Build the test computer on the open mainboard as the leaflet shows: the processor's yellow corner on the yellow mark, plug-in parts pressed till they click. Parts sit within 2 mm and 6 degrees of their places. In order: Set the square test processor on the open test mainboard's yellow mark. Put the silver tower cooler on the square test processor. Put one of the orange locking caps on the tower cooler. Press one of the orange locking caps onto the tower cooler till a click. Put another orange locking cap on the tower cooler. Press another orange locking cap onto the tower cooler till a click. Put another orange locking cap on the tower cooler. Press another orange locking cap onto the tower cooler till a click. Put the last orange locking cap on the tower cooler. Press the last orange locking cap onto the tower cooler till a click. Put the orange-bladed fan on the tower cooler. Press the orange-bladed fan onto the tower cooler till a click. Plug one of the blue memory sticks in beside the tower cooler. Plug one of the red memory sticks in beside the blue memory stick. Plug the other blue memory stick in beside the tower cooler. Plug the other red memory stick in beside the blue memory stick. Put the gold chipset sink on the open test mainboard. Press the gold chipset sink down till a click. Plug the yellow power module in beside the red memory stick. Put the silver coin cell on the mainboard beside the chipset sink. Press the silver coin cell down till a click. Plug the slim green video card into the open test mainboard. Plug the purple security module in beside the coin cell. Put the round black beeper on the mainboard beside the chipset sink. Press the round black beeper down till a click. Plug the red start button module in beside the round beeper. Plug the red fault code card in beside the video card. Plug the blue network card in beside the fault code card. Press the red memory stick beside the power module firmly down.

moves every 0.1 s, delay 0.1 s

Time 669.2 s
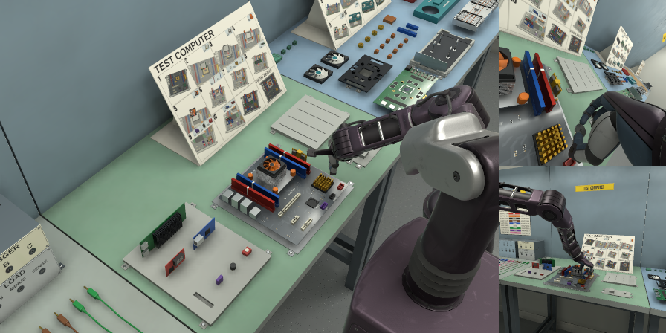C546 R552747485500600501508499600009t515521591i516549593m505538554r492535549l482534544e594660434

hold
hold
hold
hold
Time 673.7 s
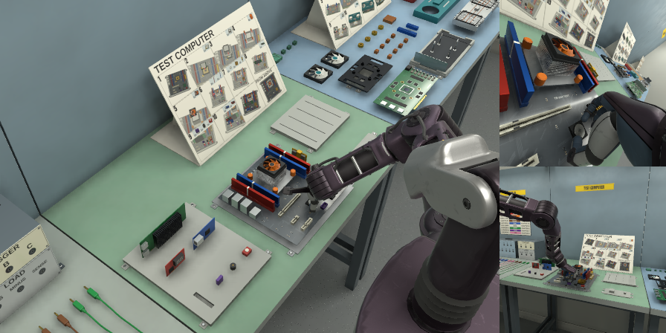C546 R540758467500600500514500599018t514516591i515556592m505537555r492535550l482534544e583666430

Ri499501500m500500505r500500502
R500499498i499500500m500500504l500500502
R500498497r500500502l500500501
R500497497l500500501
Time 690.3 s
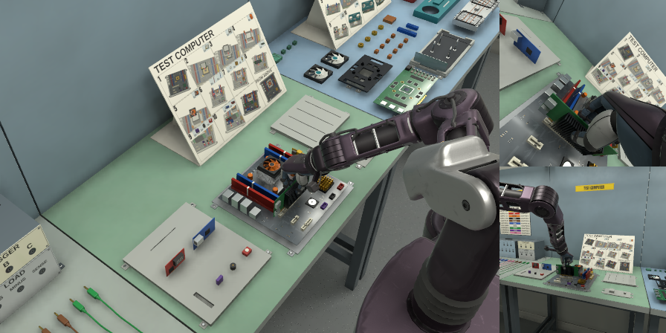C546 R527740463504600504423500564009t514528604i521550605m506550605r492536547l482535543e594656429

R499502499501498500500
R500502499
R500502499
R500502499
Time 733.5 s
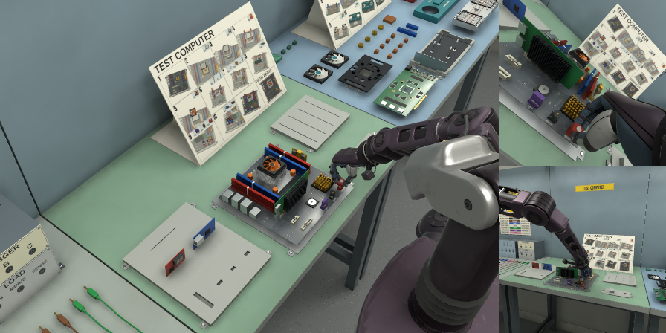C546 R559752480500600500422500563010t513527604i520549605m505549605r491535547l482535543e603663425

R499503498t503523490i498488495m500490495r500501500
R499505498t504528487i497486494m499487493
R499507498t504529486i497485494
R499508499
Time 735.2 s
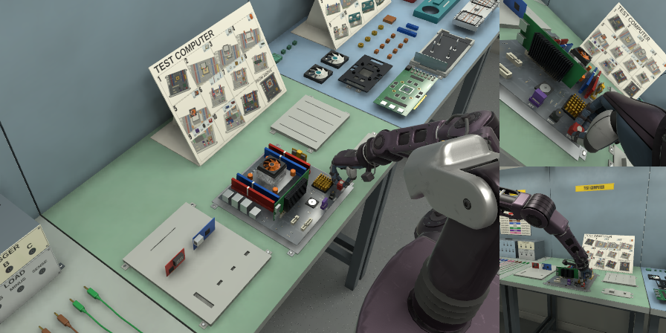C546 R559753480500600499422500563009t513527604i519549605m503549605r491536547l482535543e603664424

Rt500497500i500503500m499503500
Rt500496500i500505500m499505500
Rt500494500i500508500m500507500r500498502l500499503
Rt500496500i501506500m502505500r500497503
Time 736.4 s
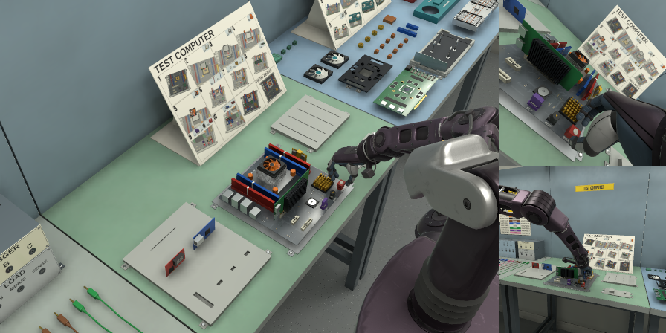C546 R559749479500600499422501563025t512521604i521559605m505557605r492534554l482534549e604662424

R482467487
R470469480501500502500l500499501
R461476476502500502500r500499501
R453485471502500502500
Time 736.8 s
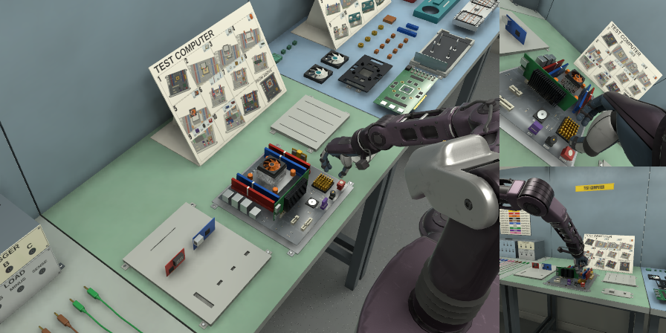C546 R551737474498600501422498562024t512521604i520558605m506557605r492534555l482533550e609655422

R449492468502500503500
R446497467503500504500
R445500466503500504500
R444500466503500504500
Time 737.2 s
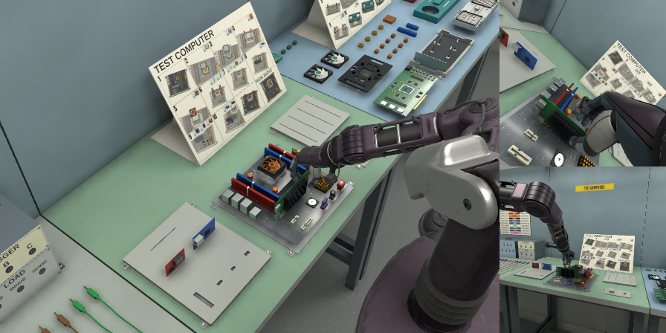C546 R530734462494600505422492562024t512521604i520558605m506557605r492533556l482533550e605657424

R444500465503500504500
R444500465503500504500e465518509
R445499465503500504500e460518508
R444499465503500504500
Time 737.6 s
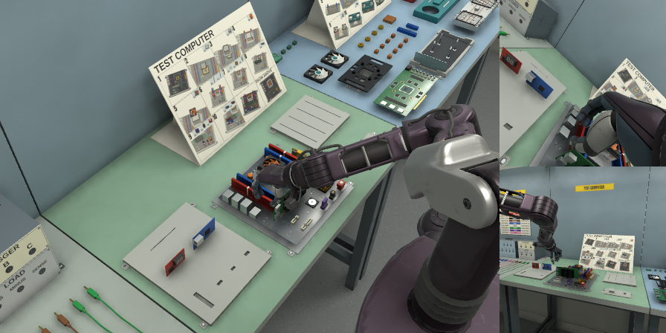C546 R507734448489599509422486562024t512521604i520558605m506557605r492533556l482533550e593664428

R444500465503500504500
R445500466503500504500
R445500466503500504500
R445500465503499504500e448517492
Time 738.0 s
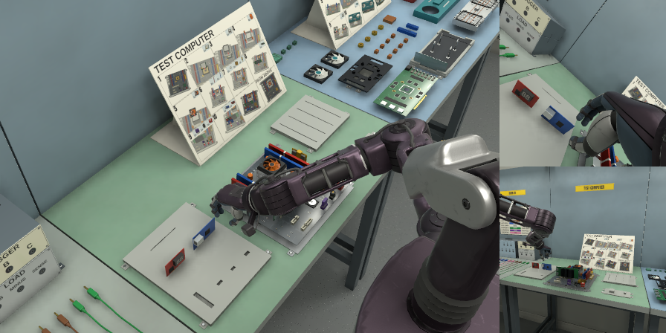C546 R486734436484598513423480561024t512521604i520558605m506557605r492533556l482533550e574673429

R447501466503499503500
R451504469503500503500
R461509475
R477517484
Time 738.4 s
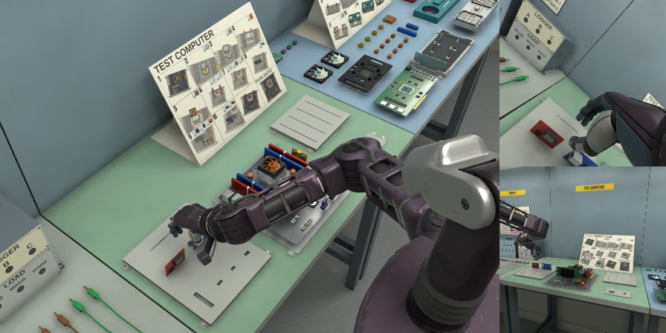C546 R462735421479596516424474560024t512521604i520558605m506557605r492533556l482533550e552681424

R491518492501500501500
R498510497
hold
hold
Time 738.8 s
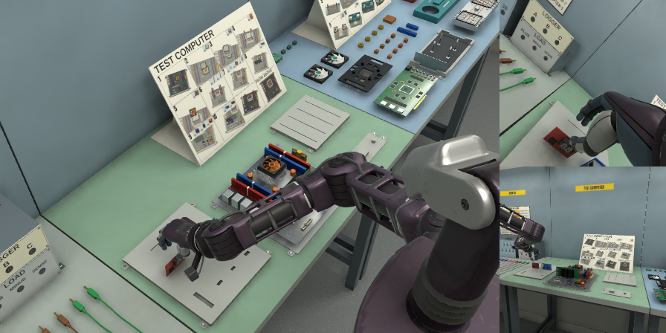C546 R457741418478596517425472560024t512521604i520558605m506557605r492533556l482533550e546686420

hold
hold
R501499500
R502500500
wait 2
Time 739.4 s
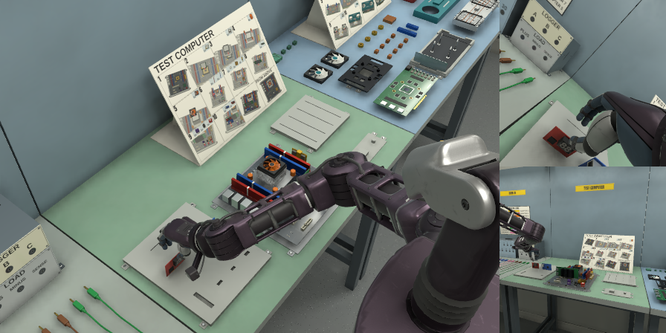C546 R458741419478596517425472560024t512521604i520558605m506557605r492533556l482533550e546686420

hold
R501506498500499500500t500503500m500498499
R501512498500498500500t501512497i500495499m499494498r500501498l500500498
R501516498t500505499i500499500m500497499r500500499l500500499e500504497
R501516499t501513496i500494499m500494498r500500498l500500498
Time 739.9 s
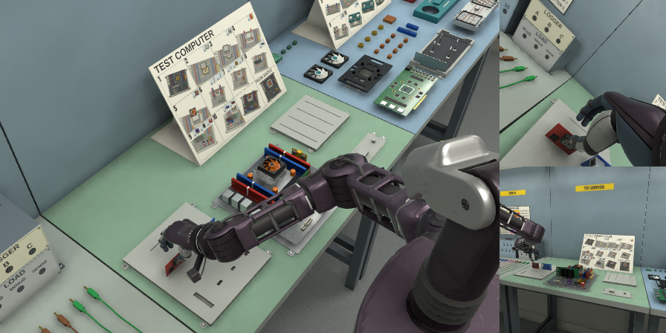C546 R458743418478596517424472559019t513524604i520557605m505555605r492534555l482533550e547687419

R500514499t500494502i500501501m500503501r500500501l501500501
R500510498
Rt499490503m500505502
R500501499
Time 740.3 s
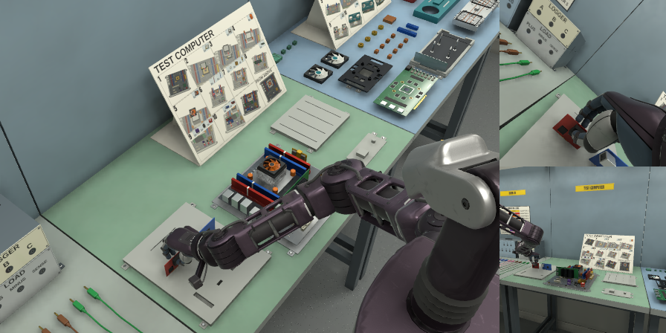C546 R458749418478596517424472558016t513526604i520555605m505554605r492534555l482533550e546689417

Rt500499500
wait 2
Rt500506500i500495500m500494500
hold
Ri500494500m500494500
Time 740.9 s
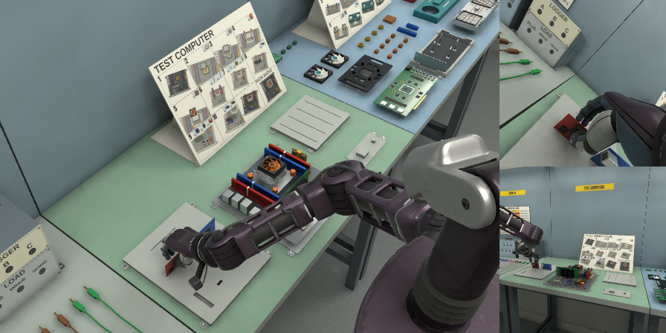C546 R458750418478596517424472558020t513523605i520555606m505556606r492534555l483533550e546689417

Rt500505500i500494500m500494500
Rt500505500i500494500m500494500
Rt500503500i500494500m500494500
Rt500504499i500498499m500498499
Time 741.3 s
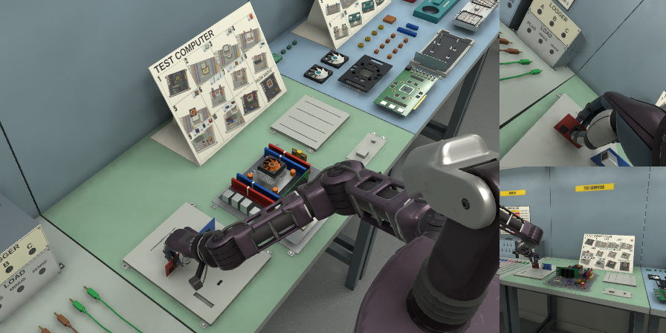C546 R458750418478596517424472558007t513528605i520549606m505549606r492534555l483533550e546689417

Rt501509497i499496498m499497497r500500499l500500499
Rt501514495i499495497m499495496r500500497l500500498
hold
Ri499494497m500494497l501500498
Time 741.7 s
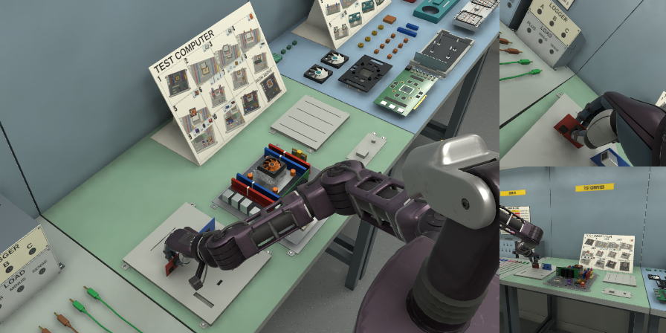C546 R458750418478596517424472558006t513530605i520548606m505548605r492534554l482533549e546689417

R500497499r500500498l501500498
R500494499r500500498
R500490499
R501483499r500500498l500500498
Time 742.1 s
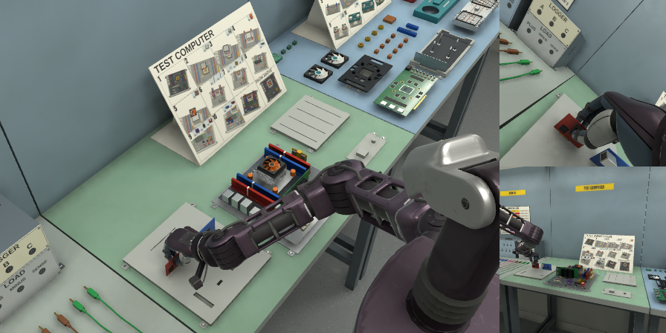C546 R458749419478596517424472558005t513530605i520548605m505548605r492534552l483533547e546689418

R502472500
R509462503e511479516
R520454507r500501498l500501498e521474520
R532455514e535471522
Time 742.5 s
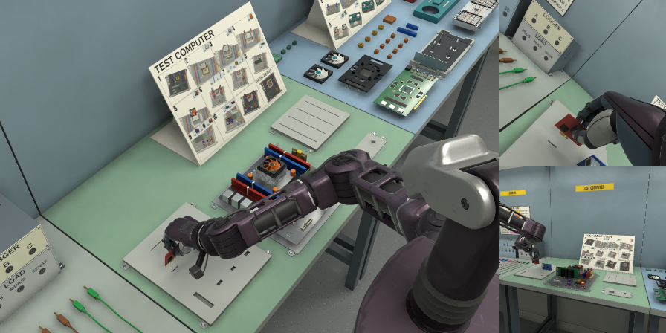C546 R459741419478596517424472558005t513530605i520548605m506548605r492534550l483533545e549684422

R544463519e546473519
R552474523e556475515
R557482525i499494499r499501499l500501499e561477509
R558490525e562477503
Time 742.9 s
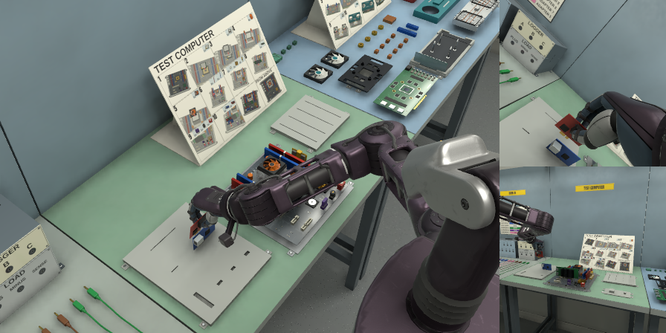C546 R473724426478596517424472558005t513530605i520548605m506548605r492535548l482534544e567673429

R558496526500501500500
R558500526
R558503526
R557508525
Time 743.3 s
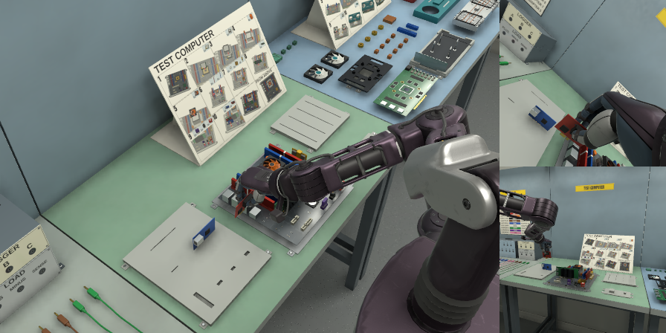C546 R501721438478596517424472559005t513530605i520548606m506548605r491535547l482535543e592664429

R555516525
R548526522500501499500
R536536516
R522539509
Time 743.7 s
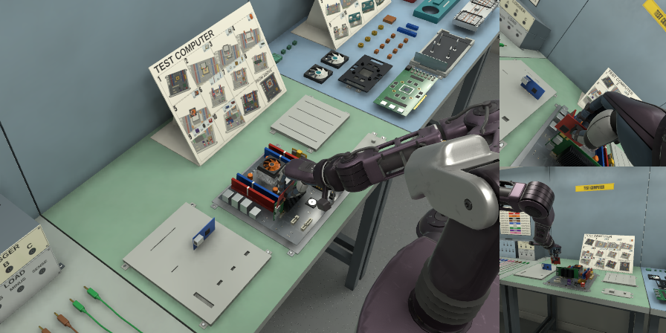C546 R523727449478596517424472559005t513530605i520548606m506548605r491535547l482535543e608657423

R509535504
R502524501500500500500
hold
hold
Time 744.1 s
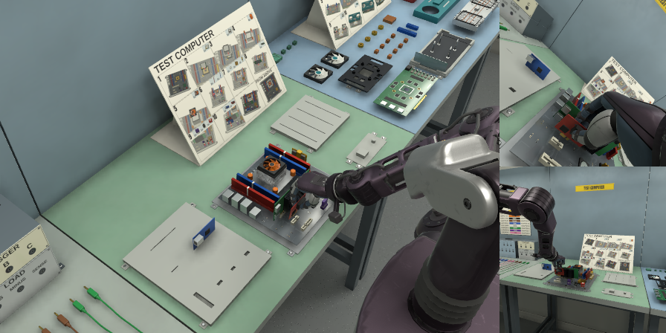C546 R530741451478596517424472559005t513530605i520548606m506548605r491535547l482535543e607661423

R499499498
hold
R499500499
R500501499499501500500t502513495i498494497m499495498r500501499
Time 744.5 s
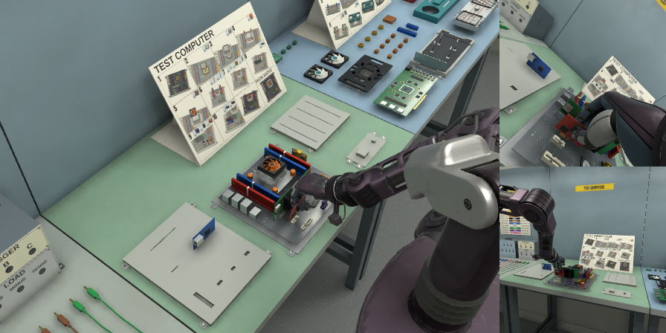C546 R530742451478596517424472559005t513530605i520548606m506548605r491535547l482535543e606662423

R501503498499501501500
R501505498
R500505499
R500505499
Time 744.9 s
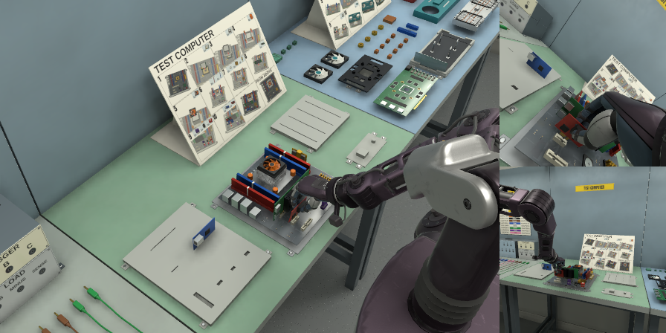C546 R530743451477596516425472560005t513530604i520548605m505548605r491536547l482535543e606662423

R499504500
R498504501
R497504501
hold
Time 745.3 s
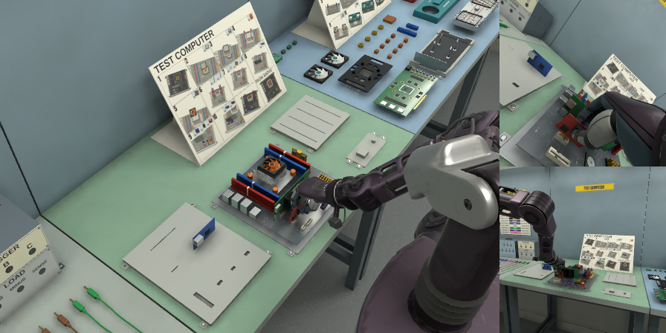C546 R530745451477596517425472560005t513530604i520548605m505548605r491536547l482535543e606663423

R498502500
hold
hold
hold
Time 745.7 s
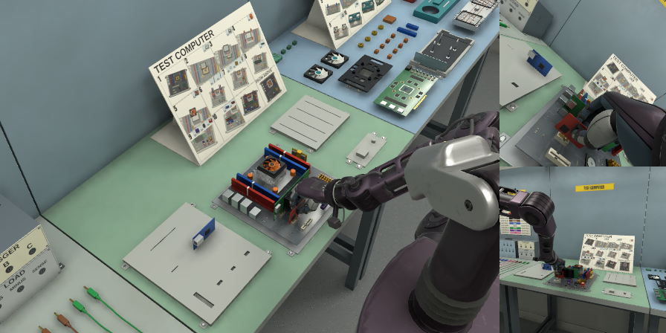C546 R530745451477596517425472560005t513530604i520548605m505548605r491536547l482535543e605664423

R499501500500499500500
R499500500500498500500
R499500500500497500500
Rt501512496i499492498
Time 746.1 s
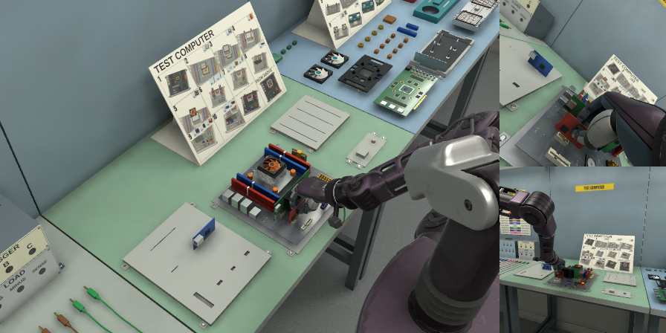C546 R530745451477596516424472559005t513530604i520548605m505548605r491536547l482535543e605664423

R499502499
hold
hold
R499499499500499500500
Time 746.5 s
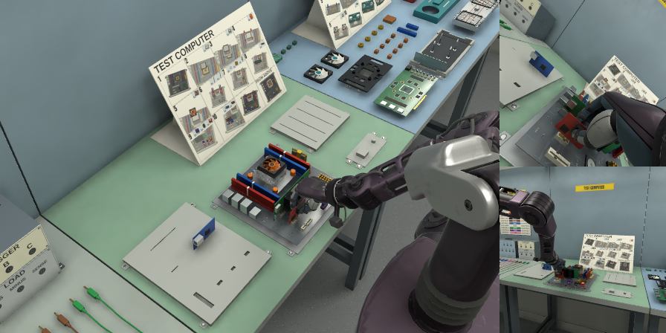C546 R530745451477596516424472558005t513530604i520548606m505548605r491536547l482535543e605664423

R499496499
R499495499
R499494500
R500495500500498500500
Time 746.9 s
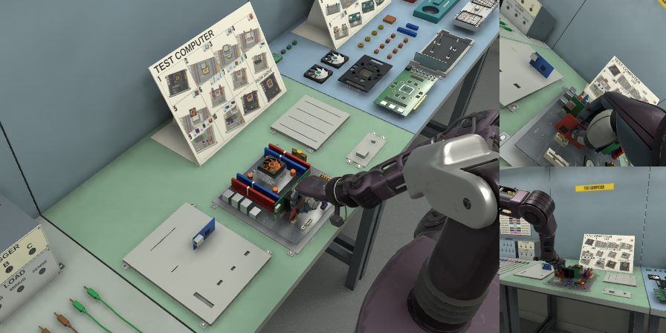C546 R530744451476596516423472557005t513530604i520548606m505548605r491536547l482535543e606663423

R500496500500497500500
hold
R499499499
hold
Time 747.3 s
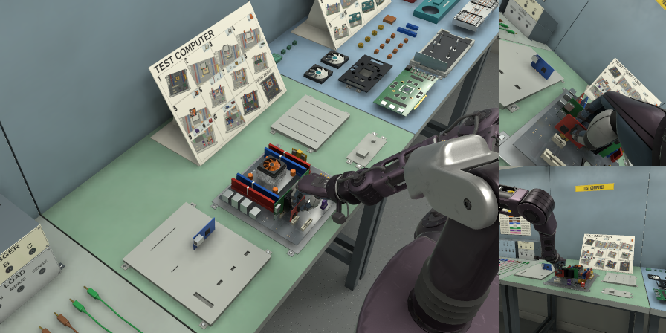C546 R530743452476596515422472555005t513530604i520548606m505548605r491536547l482535543e607662423

hold
hold
hold
R498500499
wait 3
R500500499501503500500
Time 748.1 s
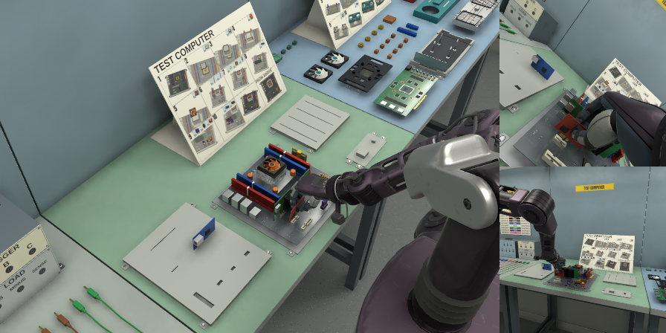C546 R529743451476596515422472555005t513530604i520548606m505548605r491536547l482535543e606662423

R500502498501505500500
R499503498
R499502498
R499503499t500512496i498492496
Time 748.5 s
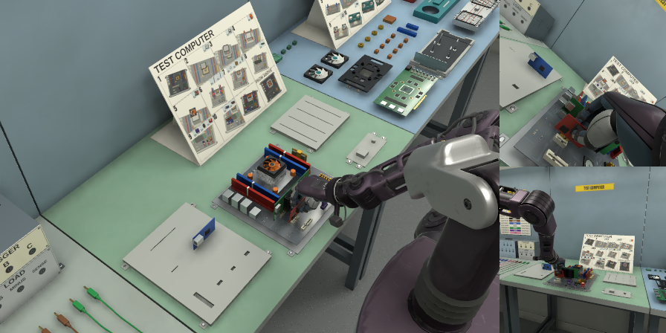C546 R529744451477596517424471558005t513530604i520548606m505548605r491536547l482535543e606663423

R499504499
R499504500
R498504501
hold
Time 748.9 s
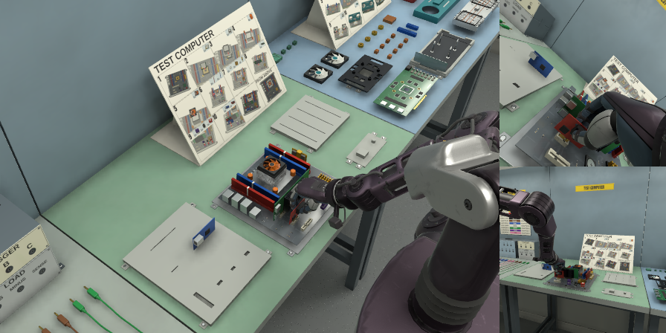C546 R529745451477596517424471559005t512530604i519548605m505548605r491536547l482535543e606664423

R499503500500500499500
hold
hold
R498504499500501500500t502515495i499491497m500494497
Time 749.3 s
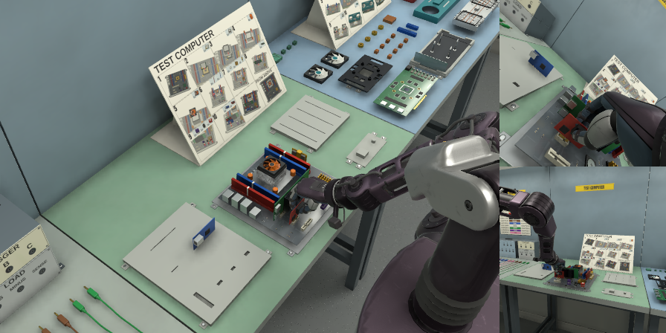C546 R529745451477596517424472558005t512530604i519548605m505548605r491536547l482535543e605664423

R498506499501502500500t503523490i498487495m500489495r500500501l500500501
R499507499t504528486i497484493m500487493e494504502
R499508500
R499508501500500499500t504526487r500500499
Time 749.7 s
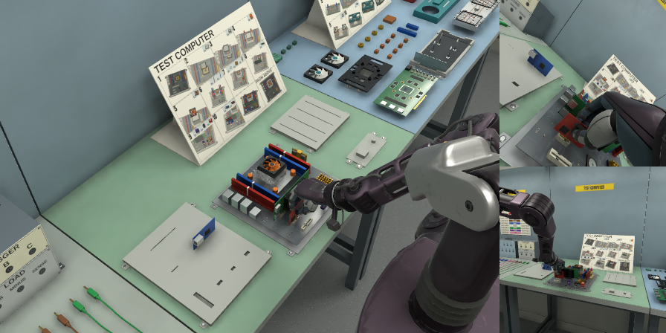C546 R529746451477596518425471560004t512531604i520548605m506548605r491536547l482535543e604665423

R499509500m496488494l500500499
hold
hold
R498504500t504526487i498485493m498485492
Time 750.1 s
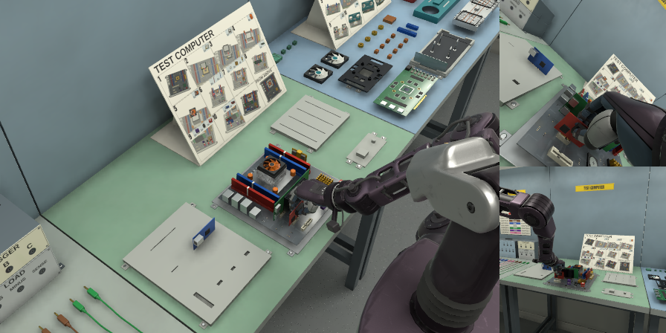C546 R529747451477596519425471560004t512532603i519548605m506549605r491536547l481535543e604665424

R498501500
R498500500
hold
R498501499
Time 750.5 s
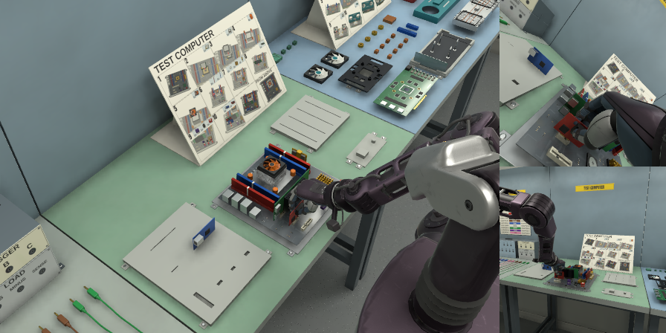C546 R529746452478596518425471560004t513532604i523548605m505548605r491536547l481535542e604664423

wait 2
Rt502514495i497493498m500493497
Rt499500500i500499500m500499500
R498500499t500498500i500502500m500502500
Rt500496500i501504500m499504500
hold
Rm500503500
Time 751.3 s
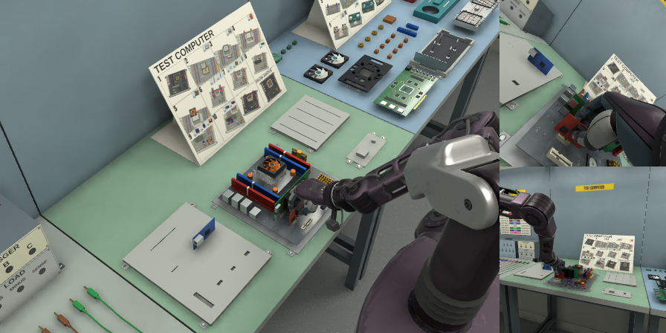C546 R529746451478596518425471560009t512528604i523550605m505550606r491536547l481535542e604664424

hold
Rm500503500
Rm500504501
R499498500
R499493500m500505501
R499486500
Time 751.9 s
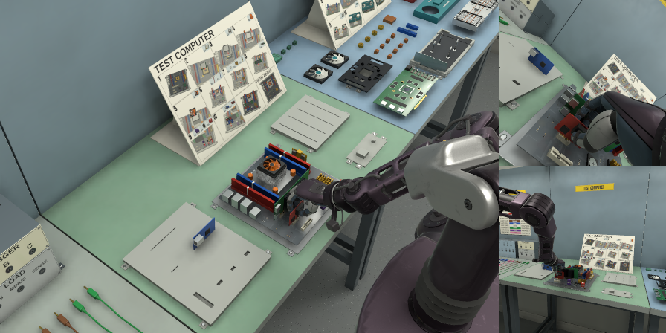C546 R529746451478596518425471560012t513527604i524552606m505551605r491536547l481535542e604664423

R495480498
R487476496i499501500m500501501r500499501l500500501
R472479493499500499500i498501500m500498500l501498502
R455487490498500498500i497500500r500500504l500499503
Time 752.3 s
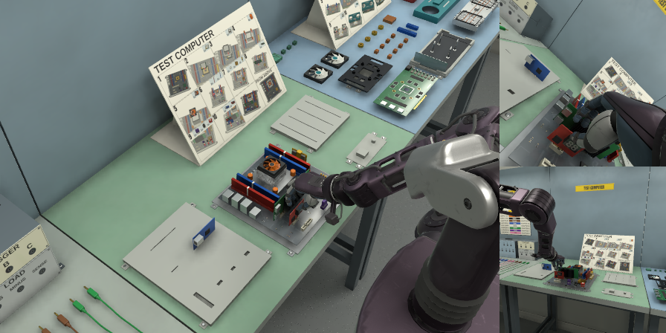C546 R528740451478596518425471560014t513527604i524552606m505555606r491536547l481535542e606661423

R442495487498500497500r500499504l501498504
R436499485498500497500r500499506l501499505e450517514
R435499485498500497500
R437499485498499497500r500500504
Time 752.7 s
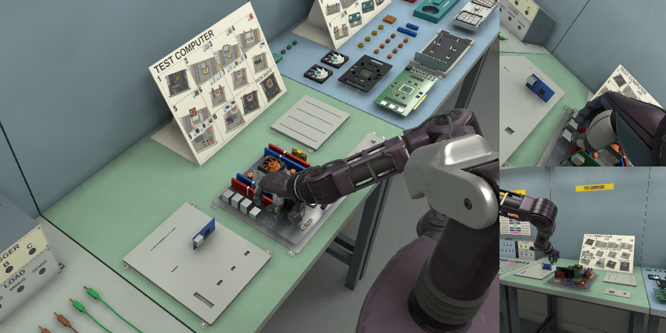C546 R505736446481597515424476561013t513527604i520552606m505553606r492534552l482532547e591667428

R440500485497499497500r500500502
R443500485498500498500l500500501
R454504488499500498500
R471512492
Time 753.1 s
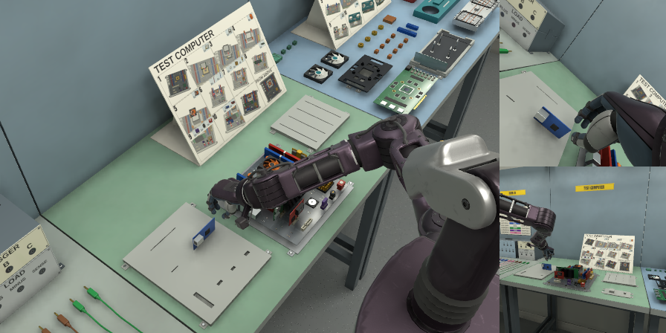C546 R480736440485598511423481561013t513527604i520552606m505553606r492534555l482532549e567672430

R487513496e484506496
R497507498
R500501499
hold
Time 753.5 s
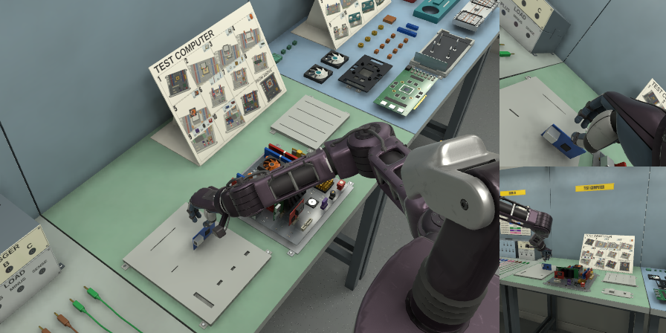C546 R472740439486598511422482561013t513527604i520552606m505553606r492534555l482532550e558675428

hold
hold
hold
R501499499
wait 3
R501509498t500498501i500501500
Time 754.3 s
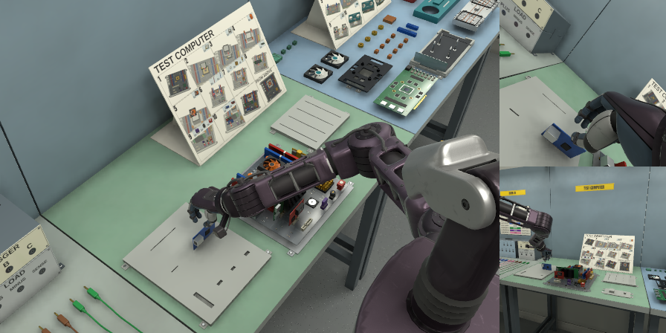C546 R472740439486598511422482561013t513527604i520552606m505553606r492534555l482532550e559675428

R501518498
R500519499t500499500
R500515499
R500508498
